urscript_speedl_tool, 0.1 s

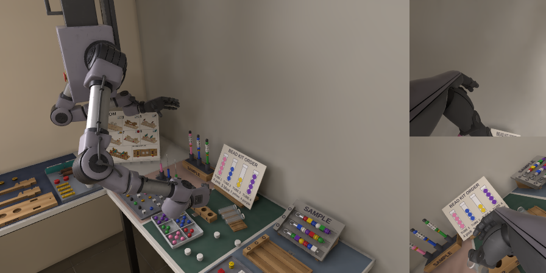R -52 685 1021, -15 33 93, 99 10 13, 28, tips 15 25 124, 22 69 126, 5 69 126, -11 40 66, -27 38 59. L -196 456 1386, 75 22 -62, -65 37 -66, 96, tips 15 12 123, 26 -105 124, 5 -106 125, -16 -106 121, -40 -102 103. Base. Camera 1560, -1 41 91, 100 3 0

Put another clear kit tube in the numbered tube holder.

speedl(in_tool([-0.005, 0.030, -0.025, -0.20, -0.28, 0.37]), a=5) # right
rq_move(181) # right
set_thumb([0.000, 0.000, 0.000]) # right
set_index([0.000, 0.000, 0.000]) # right
set_middle([0.000, 0.000, 0.000]) # right
set_ring([0.000, 0.000, 0.000]) # right
set_little([0.000, 0.000, 0.000]) # right
speedl(in_tool([0.000, 0.000, 0.000, 0.00, 0.00, 0.00]), a=5) # left
rq_move(0) # left
set_thumb([0.000, 0.000, 0.000]) # left
set_index([0.000, 0.000, 0.000]) # left
set_middle([0.000, 0.000, 0.000]) # left
set_ring([0.000, 0.000, 0.000]) # left
set_little([0.000, 0.000, 0.000]) # left
set_base([0.000, 0.000, 0.00])
